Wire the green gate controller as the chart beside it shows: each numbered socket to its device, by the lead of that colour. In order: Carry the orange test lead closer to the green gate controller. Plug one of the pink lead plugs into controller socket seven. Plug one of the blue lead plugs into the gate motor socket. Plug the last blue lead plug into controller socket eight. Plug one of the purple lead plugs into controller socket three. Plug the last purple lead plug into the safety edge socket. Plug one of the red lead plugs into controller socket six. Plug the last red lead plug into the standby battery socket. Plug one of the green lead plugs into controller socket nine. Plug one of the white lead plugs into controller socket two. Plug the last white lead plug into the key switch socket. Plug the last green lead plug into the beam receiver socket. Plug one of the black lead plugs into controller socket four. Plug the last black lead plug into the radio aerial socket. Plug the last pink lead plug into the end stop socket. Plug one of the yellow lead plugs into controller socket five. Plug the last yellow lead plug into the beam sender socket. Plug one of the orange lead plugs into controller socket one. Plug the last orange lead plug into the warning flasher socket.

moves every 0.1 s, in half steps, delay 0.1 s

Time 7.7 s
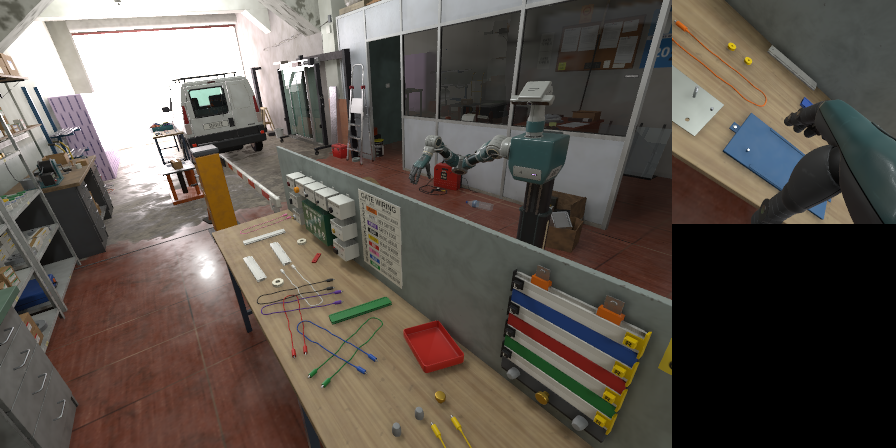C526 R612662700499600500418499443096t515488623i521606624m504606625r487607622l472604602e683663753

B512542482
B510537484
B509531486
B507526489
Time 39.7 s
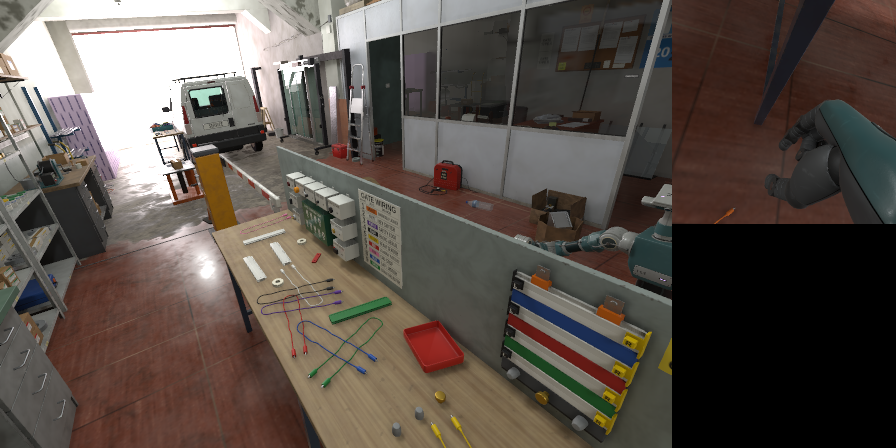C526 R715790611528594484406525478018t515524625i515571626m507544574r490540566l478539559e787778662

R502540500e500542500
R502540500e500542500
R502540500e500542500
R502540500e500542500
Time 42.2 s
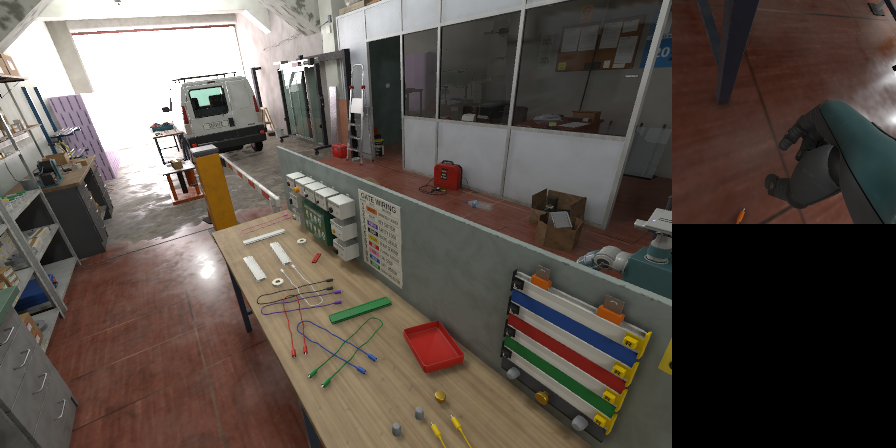C526 R721834610515598484407519533018t515524625i515571626m507544574r490540566l478539559e797815658

R536596508511554504500
R540604509509554504500
R543608513509554504500e558540461
R545612514509554504500e556536460
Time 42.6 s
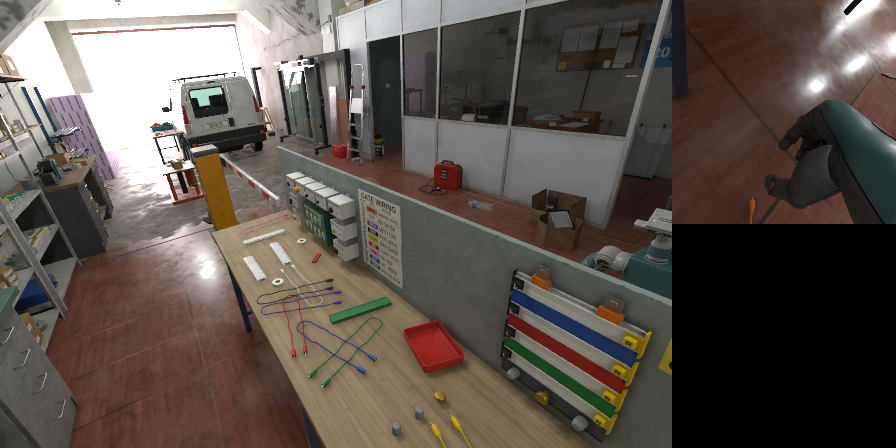C526 R728855612506599487427514567018t515524625i515571626m507544574r490540566l478539559e808824651

R546614516509554504500e555534454
R550616517507554505500e556534447
R550616519507554507500e551530444
R552616519507552507500e544528441
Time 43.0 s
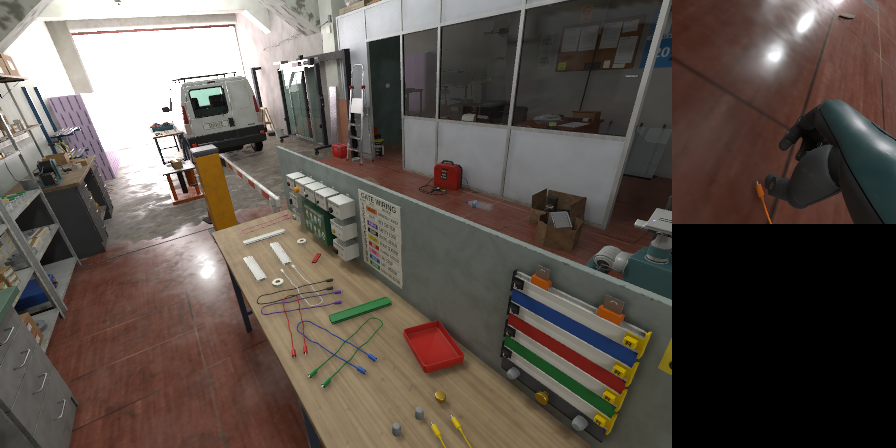C526 R738879616499600491458508590018t515524625i515571626m507544574r490540566l478539559e820832642

R552616519507552507500e536524439
R555614521507554507500e526522441
R555610521507554507500e505514459
R550600519507550507500e493510471
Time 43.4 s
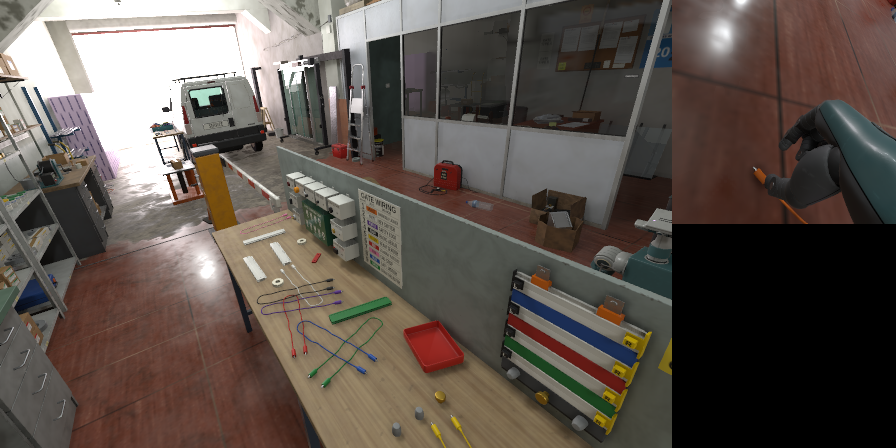C526 R748903620492600498495502600018t515524625i515571626m507544574r490540566l478539559e828837630

R544584517507544507500e483506483
R535562512505534505500e483504485
R524542510503522504500e489504486
R513522504500512502500
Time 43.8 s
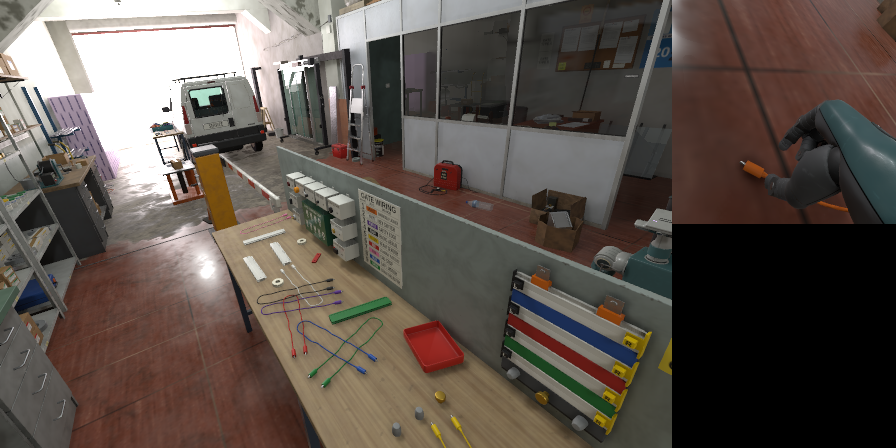C526 R757922624487599506526498596018t515524625i515571626m507544574r490540566l478539559e826838625

hold
hold
hold
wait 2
R496500503
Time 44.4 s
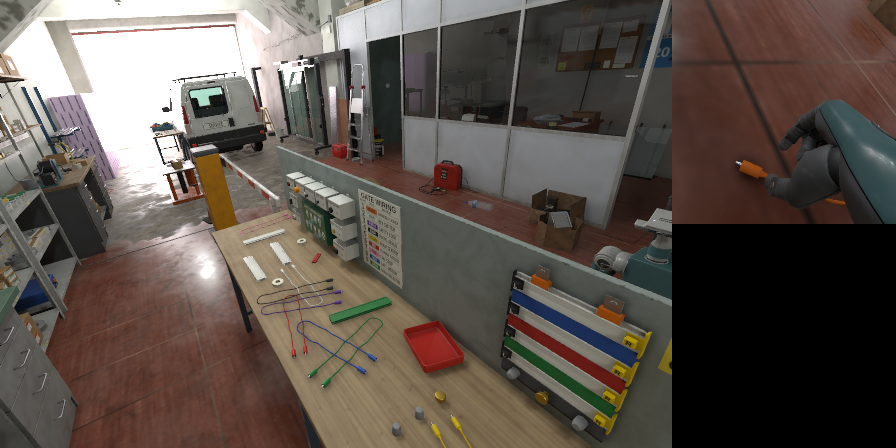C526 R759925625487599506531498595018t515524625i515571626m507544574r490540566l478539559e825839623

R494500503
hold
hold
hold
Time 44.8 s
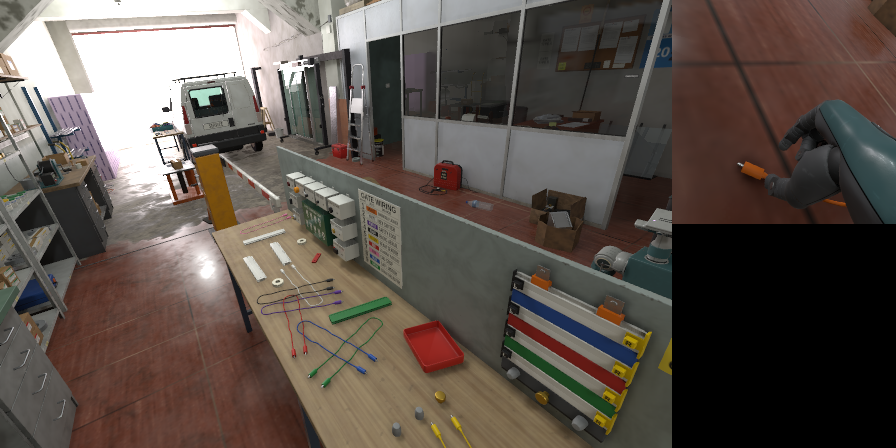C526 R758925625487599506531498595018t515524625i515571626m507544574r490540566l478539559e825839623

R498522500500496500500t500501500i500499500
R496546501500492500500t500506499i500495499r500500499
R494558501500492500500t500502500i500498500r499500500
R496554501500494500500t500505499i500496499r500500499
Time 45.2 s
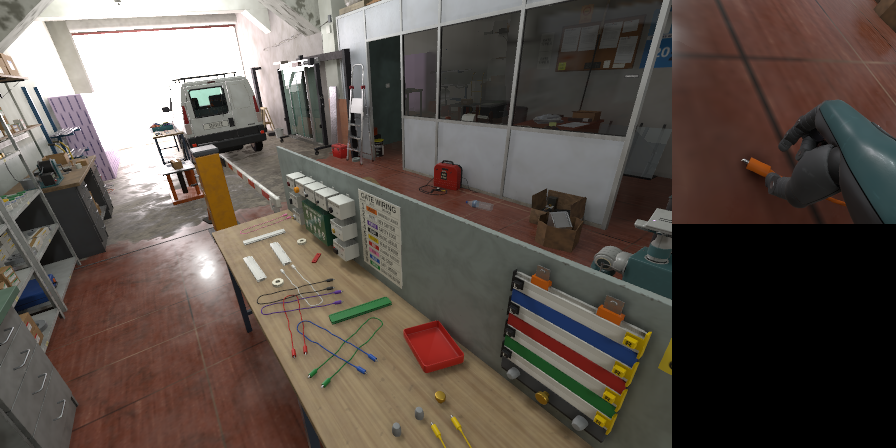C526 R757931625487599506528498596013t515527624i515568625m507544574r490540566l478539559e823839622

R498534498500496500500t501511497i501490497m500500497r500500498l501500498
Rt500502500i500498500m499500500r500500501l501500500
Rt500506499i500495499m500500499r500500499l500500499
Rt499493502i499506502m500500502r500500501l500500501
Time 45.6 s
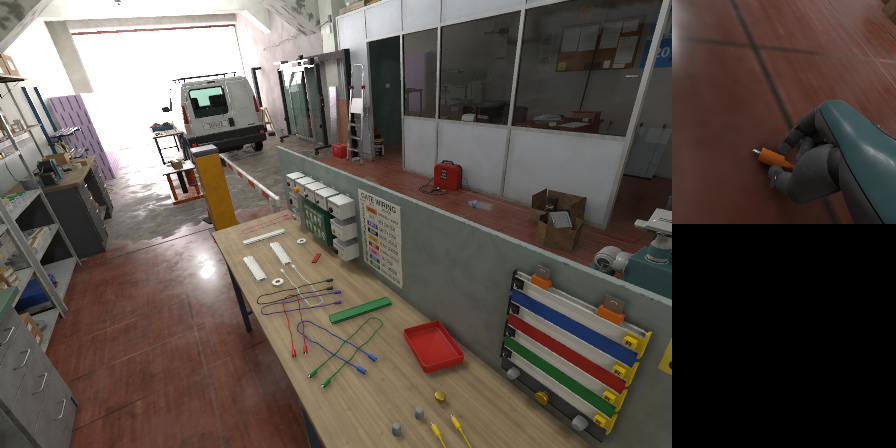C526 R757937625487599506526498597005t516533623i516563624m506543573r490540565l479539559e819840619

Rr500500501
hold
hold
R500500502
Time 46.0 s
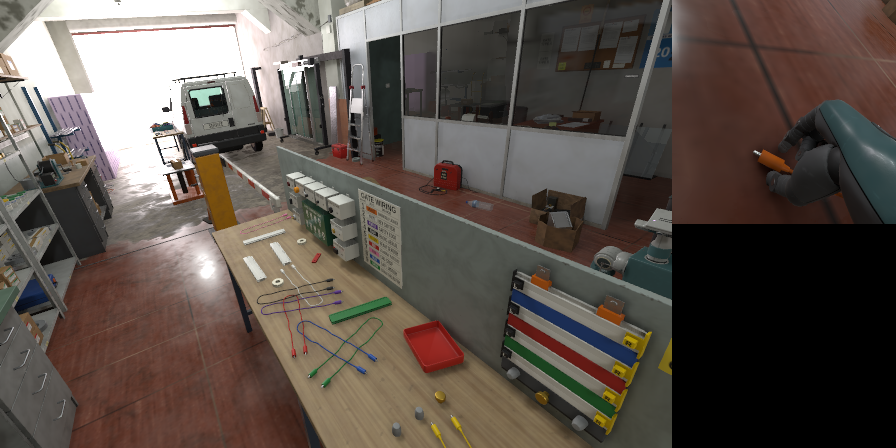C526 R757937625487599505526498597013t515527625i515568626m506544574r490540566l479539559e819840619

R500502500
R500502500
R500502500
R500502500
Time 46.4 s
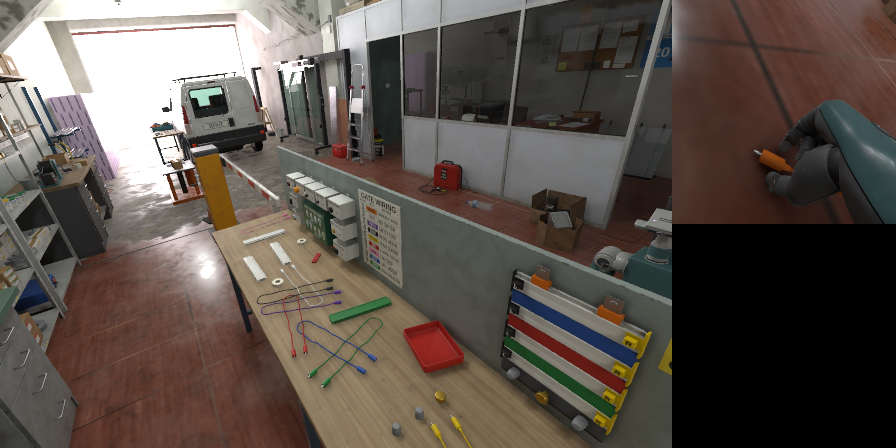C526 R757937625487599505526498597013t515527625i515568626m506544574r490540566l479539559e819840619

R500502500
R500502500
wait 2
Rt501500500
hold
Rt501499500
hold
Rt501505500i500495500
hold
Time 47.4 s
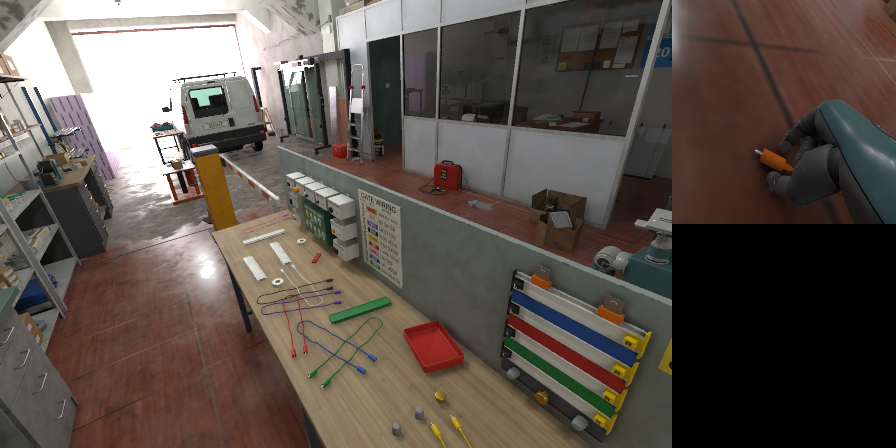C526 R757938625487599505526498597013t514527624i515568626m506544574r490540566l479539559e819840619

Ri500494500
Rt501506500i501494500
Rt501507500i501494500
Rt501507500i501494500
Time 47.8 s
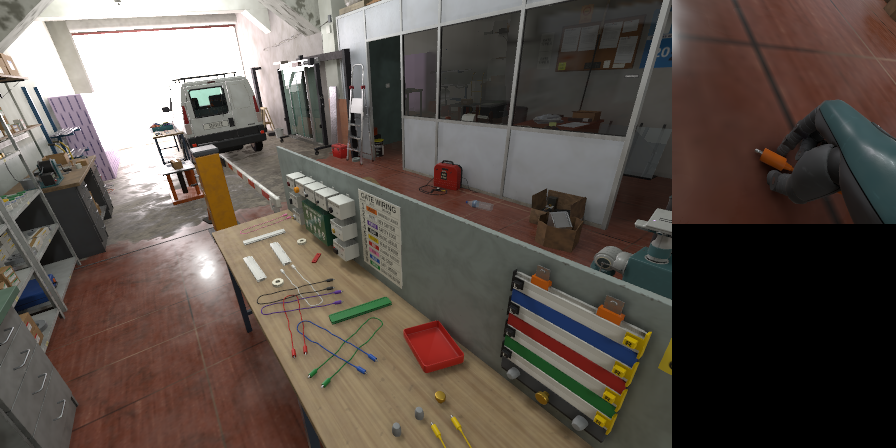C526 R757938625487599505526499597008t514529625i515561626m506544574r490540566l479539559e819840619

R503502504t501509499i500494500
R503502504t501507498i500497499
Rt501511497i501492497m500500499r500500499l500500499
Rt501514496i502487495m500500497r500500497l500500497
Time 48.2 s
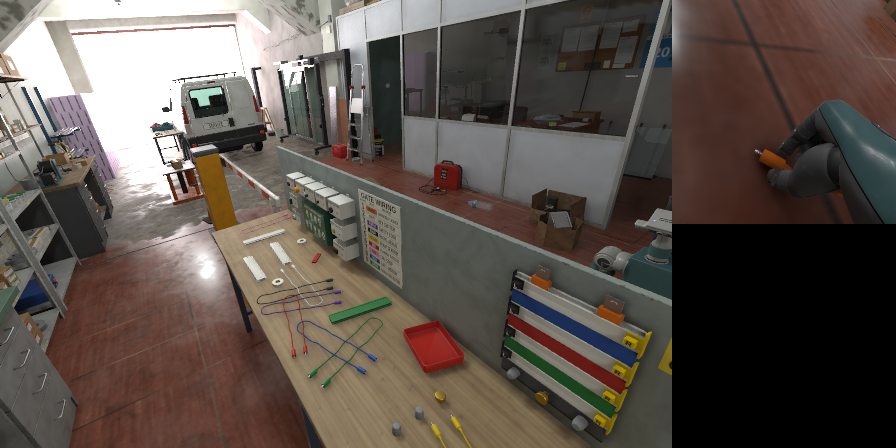C526 R757937625487599505526499597004t514532626i516558627m506544574r490540566l479539559e819840619

R502500502t502516495i502489495l501500497
Rm500500497r500500497
Rt502515496i502491496m500500497r500500497l501501498
Rt501509498i501492497m500500497l500500498
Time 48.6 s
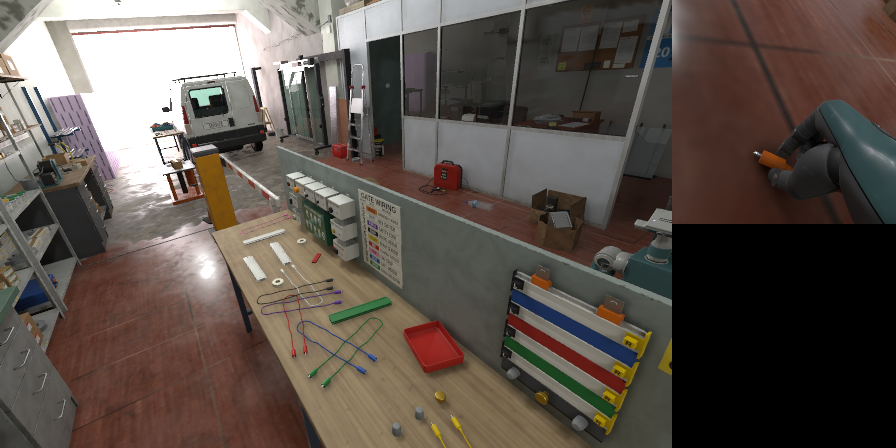C526 R757938626487599505526498597002t514533625i516557626m506544571r490540563l479539557e819840619

Rt501507498i501493497m500500497r500500497l500500498
R502488500t502511497i502489496m500500497r500501498l500501498
R504466499i502488496m500500497r500501498
R503440495499498504500t502512497m500500497r500501498l500501498
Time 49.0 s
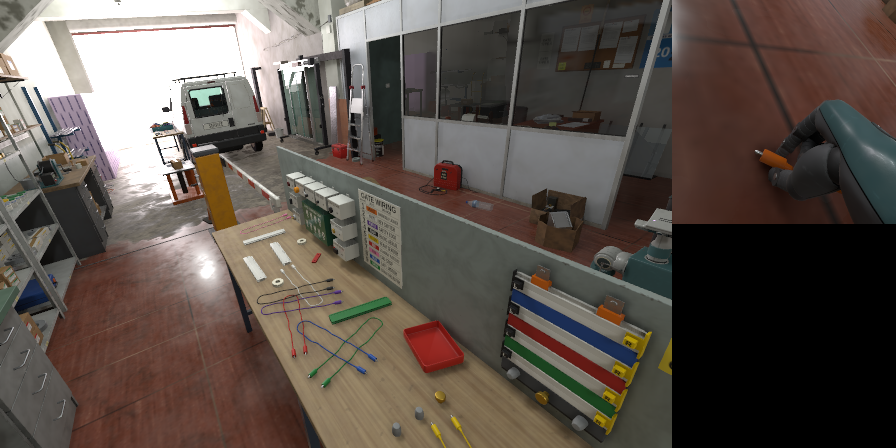C526 R757937625487599505526498597002t514533625i516557626m506544567r490540560l479540554e819840619

R501414492497492509500r500501498
R491396485495484517500t502514496i502486495m500501498l500501498
R478388480491476528500t503516495i503484494r499501498e560476560
R473386474490470536500t502518494i503482493e554470565
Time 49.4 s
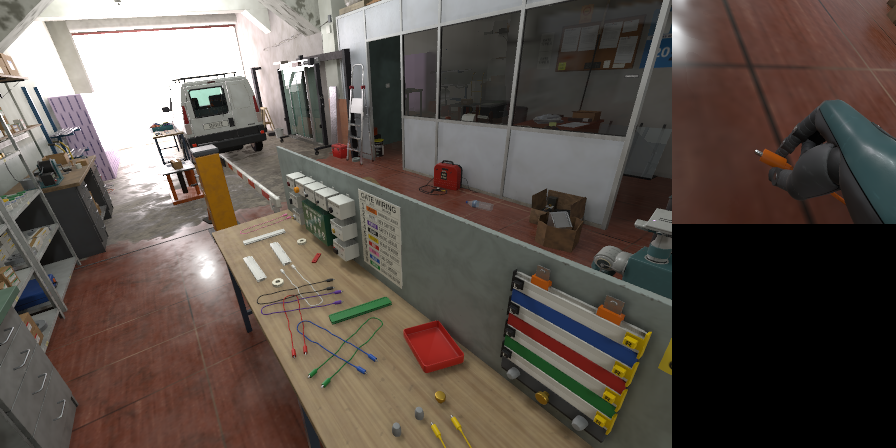C526 R757920623481598502520502598002t514533625i516557626m507544564r490541558l478541552e830838626

R476386470493468540500t503521493i504480492m500500499r500501499e554466562
R484388466496470543500t503522492i504478490r500501499e552464552
R490390465500472547500t504523491i501477489e551464544
R496390464505476550500t508521492i497478489e547466536
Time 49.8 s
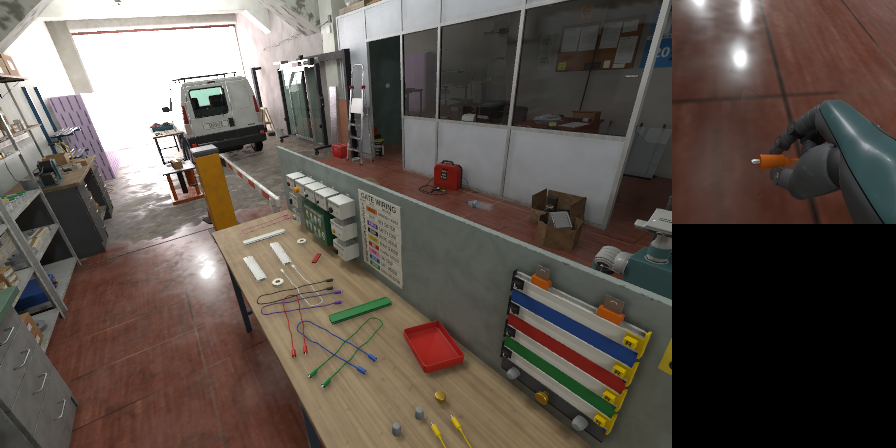C526 R751897617456589491497509600000t511536624i524555626m507545563r490542556l478542551e841831639

R502390463507478552500t506515494i501488494e543470527
R505390460511482551500t507514494e541476515
R507388460513488552500t508515494i502489495e535486502
R507386458515494552500t509515494e527496489
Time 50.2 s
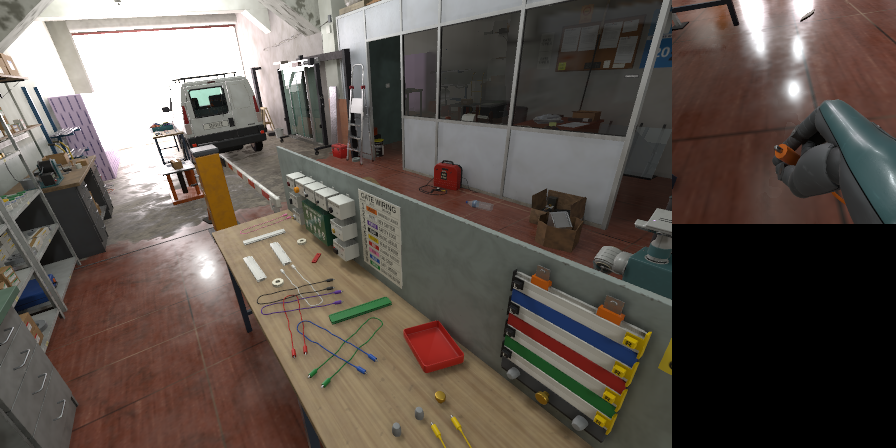C526 R751873609430570486480500598000t510542622i517548623m507545563r490543556l478542551e850825645

R509386458515502552500e518504478
R507384458517508548500i502487494e499516470
R503382459516514546500t509515494e472528470
R499382460514522542500t509515494e454540459
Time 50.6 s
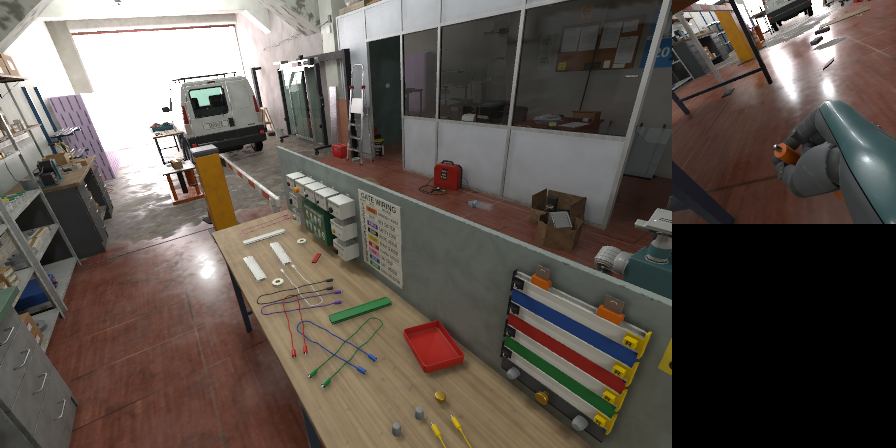C526 R752848602410543492483483597000t511543622i519548623m507545563r490543556l478542551e854825641

R495380460511528539500i499487493e436548447
R489380463510534535500e433550421
R483380464508538533500e435550396
R480380465503542530500t509515494i500487494e429544375
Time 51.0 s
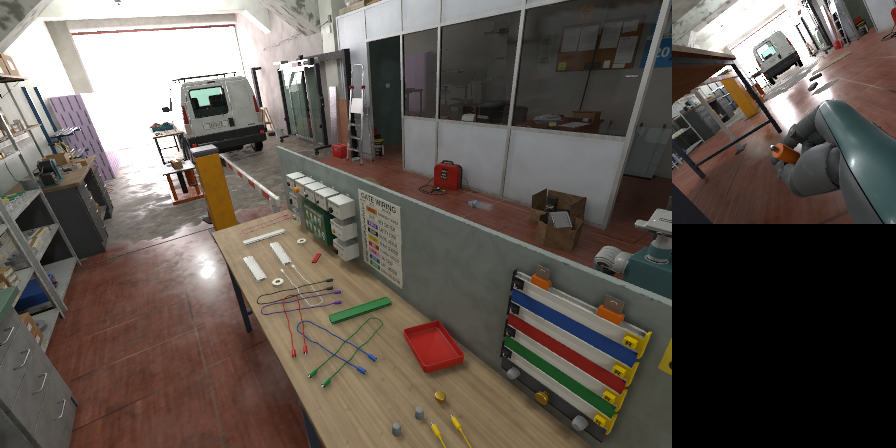C526 R751822595402517513508473596000t511544622i520548623m507545563r490543556l478542551e843834629

R474382468501546526500t510515494e413534363
R469382477502544520500e401518369
R465382488502538512500e388502398
R461382507508528501500t511517493e389492435
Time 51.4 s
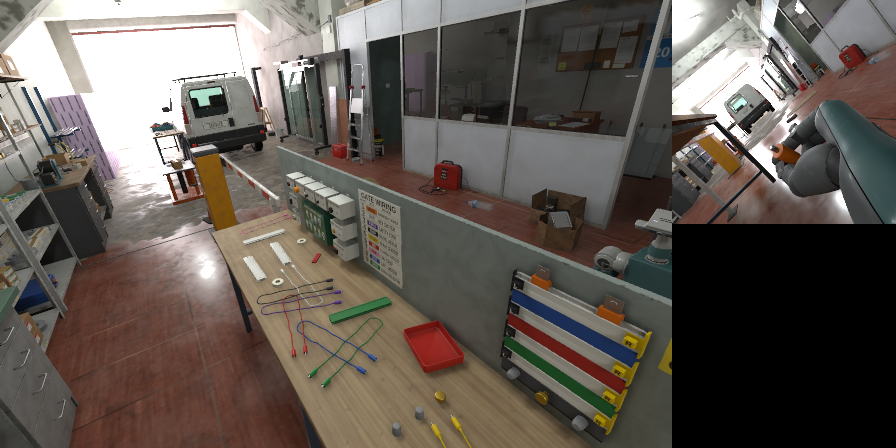C526 R746797590410500544542476587000t511543622i518548624m507545563r490543556l478542551e826841602

R458386528514516489500i501487494e396486476
R460386540517508483500t512517493e409484490
R467382541517506481500i501486493e415478481
R475380533515508483500i499484491e398468486
